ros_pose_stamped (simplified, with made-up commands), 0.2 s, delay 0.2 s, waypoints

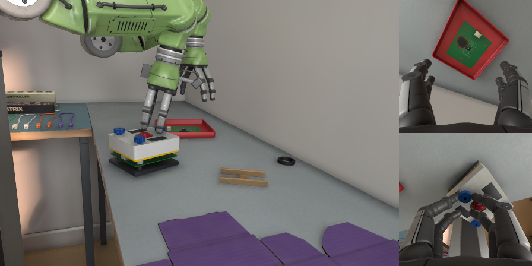R 356 138 92, -20 -6 -98, 26 -96 0, 22, tips 18 -19 147, 18 19 147, -18 15 147, -18 -16 147. L 367 454 127, 0 0 -100, -85 53 0, 126, tips 18 73 147, 18 -73 147, -18 -73 147, -18 73 147. Base. Camera 632 -545 270, -22 94 -26, 97 24 4
right_pose: {position: {x: 0.3556, y: 0.1378, z: 0.0924}, orientation: {x: 0.986, y: 0.132, z: -0.105, w: 0.016}}
right_gripper: {position: 0.0222}
right_thumb: {thumb_x: 0.0180, thumb_y: -0.0193, thumb_z: 0.1466}
right_index: {index_x: 0.0184, index_y: 0.0189, index_z: 0.1469}
right_middle: {middle_x: -0.0184, middle_y: 0.0151, middle_z: 0.1470}
right_ring: {ring_x: -0.0184, ring_y: -0.0164, ring_z: 0.1468}
left_pose: {position: {x: 0.3671, y: 0.4536, z: 0.1265}, orientation: {x: -0.487, y: 0.874, z: -0.001, w: 0.001}}
left_gripper: {position: 0.1261}
left_thumb: {thumb_x: 0.0182, thumb_y: 0.0734, thumb_z: 0.1466}
left_index: {index_x: 0.0184, index_y: -0.0726, index_z: 0.1469}
left_middle: {middle_x: -0.0184, middle_y: -0.0725, middle_z: 0.1466}
left_ring: {ring_x: -0.0184, ring_y: 0.0728, ring_z: 0.1469}
base: {forward: 0.0000, left: 0.0000, turn_left: 0.000}

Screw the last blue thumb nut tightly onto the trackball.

right_pose: {position: {x: 0.3656, y: 0.1266, z: 0.0921}, orientation: {x: 0.813, y: 0.573, z: -0.085, w: 0.060}}
right_gripper: {position: 0.0241}
right_thumb: {thumb_x: 0.0180, thumb_y: -0.0206, thumb_z: 0.1464}
right_index: {index_x: 0.0184, index_y: 0.0200, index_z: 0.1467}
right_middle: {middle_x: -0.0184, middle_y: 0.0055, middle_z: 0.1471}
right_ring: {ring_x: -0.0184, ring_y: -0.0073, ring_z: 0.1469}
left_pose: {position: {x: 0.3667, y: 0.4534, z: 0.1270}, orientation: {x: -0.486, y: 0.874, z: -0.002, w: 0.004}}
left_thumb: {thumb_x: 0.0182, thumb_y: 0.0733, thumb_z: 0.1466}
left_index: {index_x: 0.0184, index_y: -0.0724, index_z: 0.1471}
left_middle: {middle_x: -0.0184, middle_y: -0.0724, middle_z: 0.1468}
left_ring: {ring_x: -0.0184, ring_y: 0.0729, ring_z: 0.1469}
base: {forward: 0.0000, left: 0.0007, turn_left: -0.001}
